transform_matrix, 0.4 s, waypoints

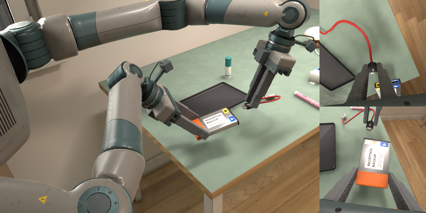R 521 314 101, 58 39 -72, 56 -83 0, 74. L 652 435 123, -30 -16 -94, 49 -87 -1, 21. Camera 685 -316 606, -34 76 -55, 93 34 -10
right matrix: 0.598 0.557 0.576 0.521 0.401 -0.830 0.387 0.314 0.694 0.000 -0.720 0.101; gripper: 0.074
left matrix: 0.821 0.487 -0.299 0.652 0.461 -0.873 -0.158 0.435 -0.338 -0.008 -0.941 0.123; gripper: 0.021

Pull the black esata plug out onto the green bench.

right matrix: 0.600 0.556 0.576 0.522 0.404 -0.831 0.382 0.314 0.691 0.004 -0.723 0.101; gripper: 0.064
left matrix: 0.867 0.237 -0.439 0.634 0.219 -0.971 -0.093 0.461 -0.448 -0.016 -0.894 0.065; gripper: 0.000
